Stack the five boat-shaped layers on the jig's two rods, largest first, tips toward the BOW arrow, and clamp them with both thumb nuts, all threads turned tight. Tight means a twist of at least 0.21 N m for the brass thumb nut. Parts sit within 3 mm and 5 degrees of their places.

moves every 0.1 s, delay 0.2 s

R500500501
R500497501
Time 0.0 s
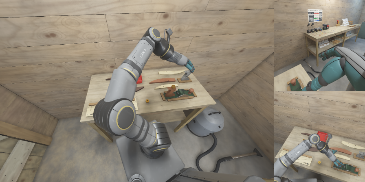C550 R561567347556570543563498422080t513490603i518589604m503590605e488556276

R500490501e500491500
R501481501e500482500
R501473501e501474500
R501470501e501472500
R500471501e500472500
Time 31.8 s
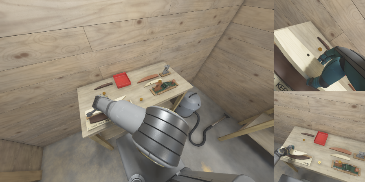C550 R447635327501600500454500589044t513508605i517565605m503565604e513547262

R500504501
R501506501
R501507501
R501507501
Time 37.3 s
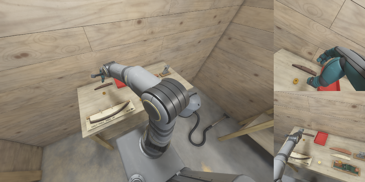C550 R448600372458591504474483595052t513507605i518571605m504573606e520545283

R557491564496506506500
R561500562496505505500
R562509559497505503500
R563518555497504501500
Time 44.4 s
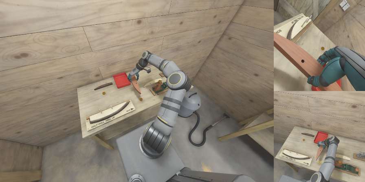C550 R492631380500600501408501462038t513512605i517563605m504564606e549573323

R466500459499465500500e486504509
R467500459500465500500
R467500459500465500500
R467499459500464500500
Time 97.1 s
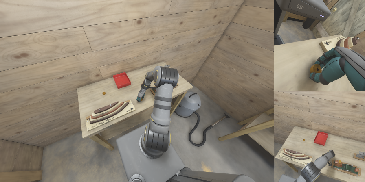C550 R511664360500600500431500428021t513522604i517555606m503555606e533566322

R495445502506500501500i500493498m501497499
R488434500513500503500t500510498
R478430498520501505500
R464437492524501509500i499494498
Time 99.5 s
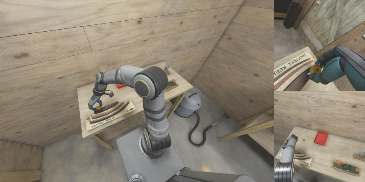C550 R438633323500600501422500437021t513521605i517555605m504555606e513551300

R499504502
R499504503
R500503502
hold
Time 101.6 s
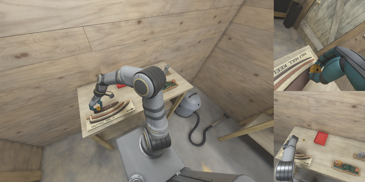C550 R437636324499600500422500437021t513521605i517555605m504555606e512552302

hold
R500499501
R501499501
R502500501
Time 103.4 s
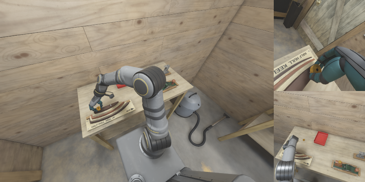C550 R437636324499600501422500437021t513521605i518555606m504554605e512552302

R500504501m500495498
R500503500
R500502500
hold
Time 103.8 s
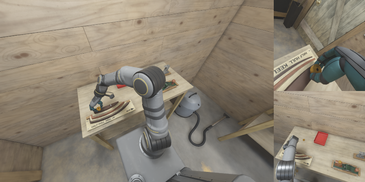C550 R437638324499600500422500437020t513522604i518555606m504555605e512553303

hold
hold
Rt501510498i499494498m500497499
Rt500503500i500498500m500499500
Rt500499500i500501500m500501500
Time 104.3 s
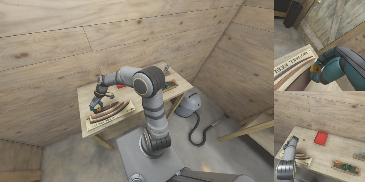C550 R437638324499600501422500437020t512521605i518555606m503554605e512553303

Rt500499500i500502500m500502500
Rt500499500i500502500m500502500
Rt500499500i500503500m500503500
Rt500495500i500507500m500506500
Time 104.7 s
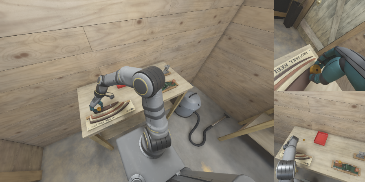C550 R437638324499600500422500437025t512519605i518556606m503556605e512553303

Rt500492499i500509500m500508500
Rt500494500i500507500m500507500
R501500501t500498500
Ri500501500
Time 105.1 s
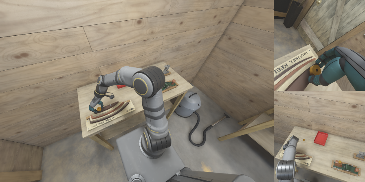C550 R437638324499600501422500437040t512512605i518565606m503564605e512553303

hold
R500500500
R495500497499500500500
R490500493499500499500
R491500489
R495500488
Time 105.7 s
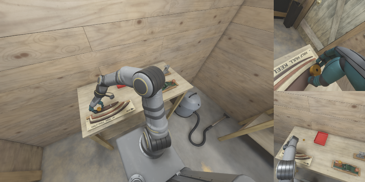C550 R437638323499600500422500437040t512513605i518565606m503565605e511553304

R497500487t501504500
R495500486t502507500
R492500488t503510499
R488500491t502513499
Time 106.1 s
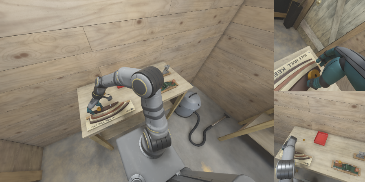C550 R435638319500600500422500437048t512504605i518565606m503565605e510553302

R486500497t499516499
R485500503t496516499
R488500509
R492500514t492507499
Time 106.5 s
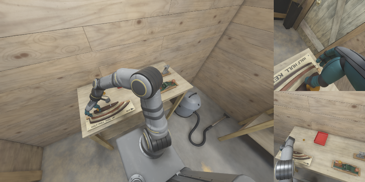C550 R431638317501600500422500437037t520516604i518565606m503565605e509553303

R498500515t492501499
R503500515t492497500
R508500512t494493501
R512500509t496490501
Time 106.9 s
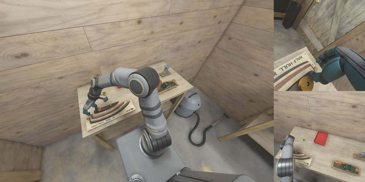C550 R430638321501600500422500437027t512526602i518565606m503565605e508555305

R514501505t498487502
R515501500t501485502
R513500494t504484502
R511500489t507487502
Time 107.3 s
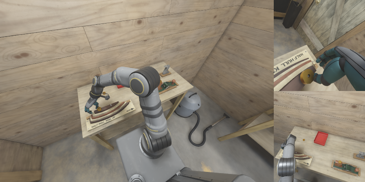C550 R432639322500600500423500437030t504522602i518565606m503565605e510554305

R505500486t510492501
R500500486t513498501
R494500489t514504501
R490499491t512509501
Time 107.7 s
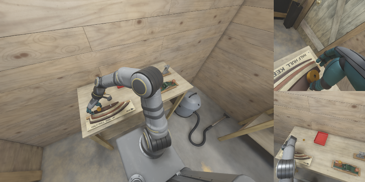C550 R434639319500600500423500437051t507502604i518565606m503565605e510553303

R487499497t507512500
R487500502t502515500
R489500508t497515500
R491500512t494513500
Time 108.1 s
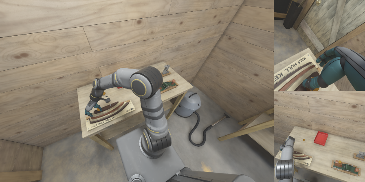C550 R432639317501600500422500437048t522505604i518565606m503565605e509553303

R496500515t491508500
R502501516t489503500
R508501514t489497500
R512501511t490491501
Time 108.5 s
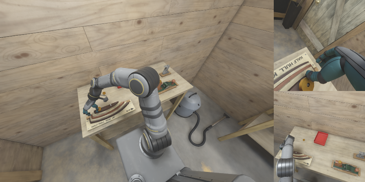C550 R429638320501600500422500437027t521525603i518565606m503565605e508555306

R514501507t490486502
R515501502t492481503
R514501497t496476503
R513502493t499472504
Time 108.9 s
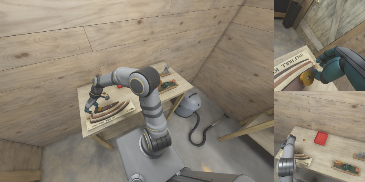C550 R432638322500600500422500437021t510532601i518565606m503565605e510554305

R509502491t501469504
R505502491t505466503
R500502492t510464503
R497503495t515464502
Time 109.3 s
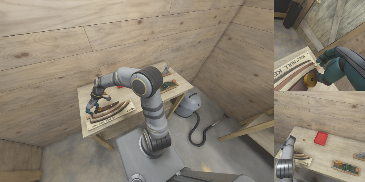C550 R434638319500600500423500436026t497527601i518565606m503565605e511553303

R495503499t519466501
R495503504t523469500
R496504509t525472499
R500504513t525475498
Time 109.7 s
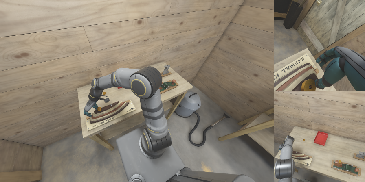C550 R430638317500600500423500436040t500513603i518565606m503565605e509553304

R504504515t525478497
R508504514t524481496
R509502508t523489496
R505500503t516502498
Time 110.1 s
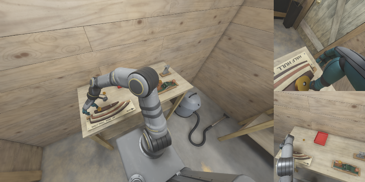C551 R429639321500600500423501436055t510498604i518565606m503565605e508555306

Rt499513502
Rt489518504
Rt487519503
Rt488521502
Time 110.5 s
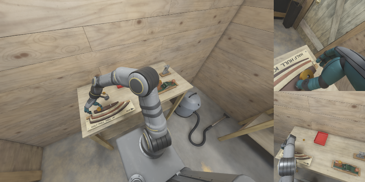C550 R430639322500600500423500437057t528495602i518565606m503565605e508555306

Rt491523500
R499500499t492525499
R502500499t495524497
R505500499t499520497
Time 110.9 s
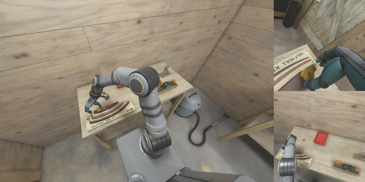C551 R431639323500600500422500437045t510508604i518565606m503565605e508555306

R507500500t503513498
R508499499t505507499
R508499497t506503500
R508499495t507500501
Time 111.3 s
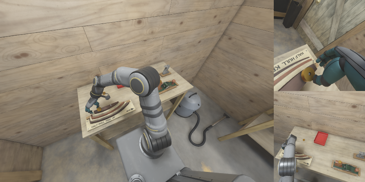C550 R432639323500600500423500437029t506524602i518565606m503565605e509555306

R508499493t508497502
R508499492t512494502
R508499490t515492503
R502499500500500500500t517491503
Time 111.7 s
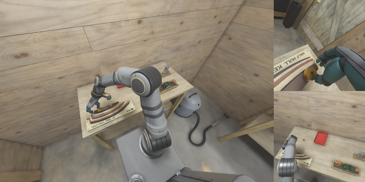C551 R434639322500600500423500437028t502525602i518565606m503565605e511554304

Rt520492502
Rt523496501
Rt520500500
Rt516505499
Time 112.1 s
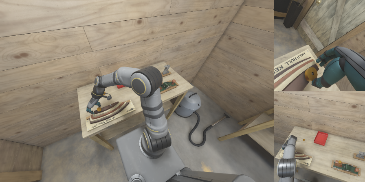C551 R433639323500600500423500436042t508511604i518565606m503565605e510554305

Rt510508499
Rt504509500
Rt500510500
R501498500t498510500
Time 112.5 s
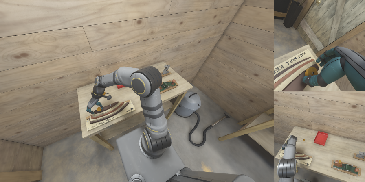C550 R434639323500600500423500437045t525508604i518565606m503565605e510554305

R506497500t497511500
R509495501t495511499
R508491500t494511499
R505488501t494509499
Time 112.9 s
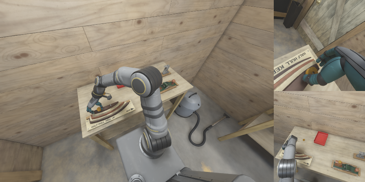C550 R435639323500600500423500437042t523511605i518565606m503565605e511553304

R504487501
R503488502500501500500t495504499
R503492502t496498500
Rt497494501
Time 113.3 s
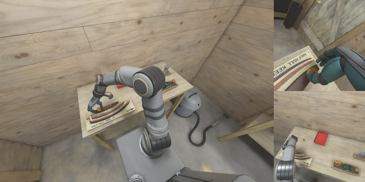C550 R437635323500600500422500437032t516520604i518565606m503565605e512552302

Rt498494501
hold
Rt499498500
R501500501
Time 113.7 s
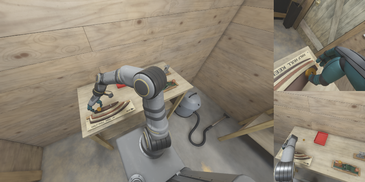C550 R437634323500600500422500437038t513515605i518565606m503565605e512552301

R501501502
R502503503
R502505504
R502507503
R501507502
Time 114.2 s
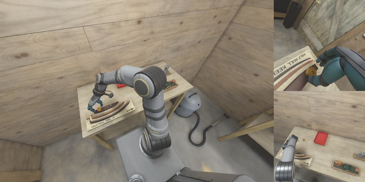C550 R437635324500600500422500437039t513514605i518565606m503565605e512552302

R500508501
R500507501
R500507501
R500506500
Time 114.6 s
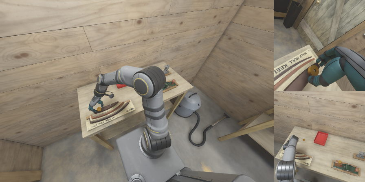C550 R437637324500600500422500437039t513514605i518565606m503565605e512553303

R499504499
R497502497
R495500496
R494500496500499500500
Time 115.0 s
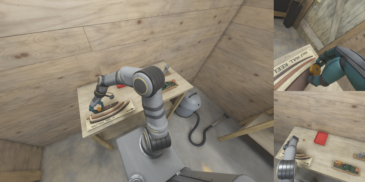C550 R437639324500600500422500437039t513514605i518565606m503565605e511553304

R494500496
R494500496
R497500495
R499500493t500505500
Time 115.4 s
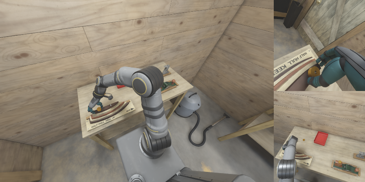C550 R435639322500600500423500437044t513509605i518565606m503565605e510554304

R501500492t500507500
R500500492t501509500
R498500491t501511499
R496500491t501512499
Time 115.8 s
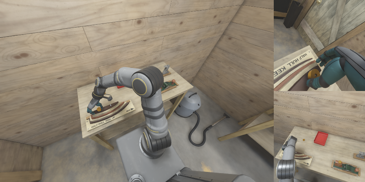C550 R435639321500600501423500437046t512507605i518565606m503565605e511553303

R495499491t501514499
R493499493t501516499
R491499495t499518499
R490500497t497517498
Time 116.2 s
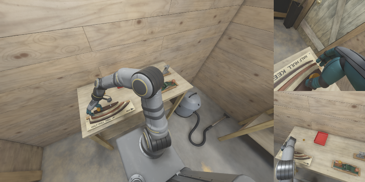C550 R434639318500600500422500437045t516508605i518565606m503565605e510553302

R490500500t495512498
R491500503t493507498
R493500505t493501499
R494500505t495497500
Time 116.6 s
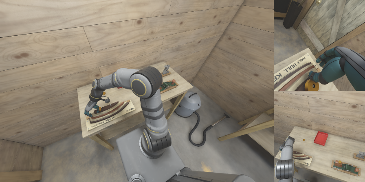C550 R431639318500600500422500437028t515525603i518565606m503565605e509553303

R496500506t496494501
R497500507t498492502
R498500509t498490502
R500500510t499489502
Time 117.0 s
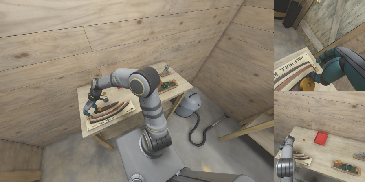C550 R430639319500600500423500437029t510524603i518565606m503565605e508554305

R503500509t501489501
R505500509t501488501
R507500509t502487501
R509500507t503487501
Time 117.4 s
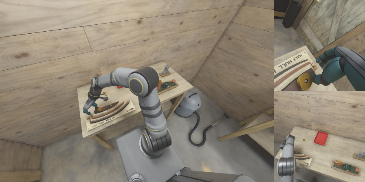C550 R430639321500600500423500437034t509519604i518565606m503565605e508555306

R510500505t505488500
R510500503t506491500
R509500500t507494500
R509500498t507498500
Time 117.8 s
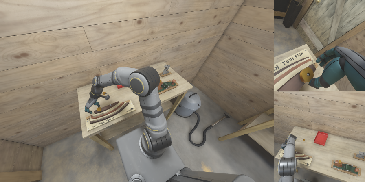C550 R431639323500600500423500437045t509508604i518565606m503565605e509555306

R508500497t506501500
R507500496t504504500
R506500495t503506500
R505500494t502507500
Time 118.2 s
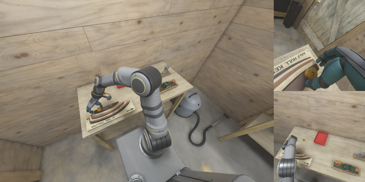C550 R434639322500600500423500437047t514505604i518565606m503565605e510554305

R504500492t502509500
R501499492t501510500
R499499492t501510500
R497499492t500511500
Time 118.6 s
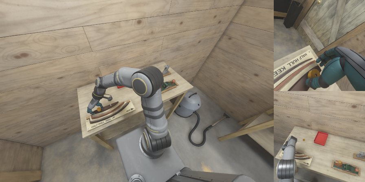C550 R435639320500600500423500437045t515508604i518565606m503565605e511553303

R495499492t499512500
R493499494t498512500
R491500496t497512499
R490500498t495510499
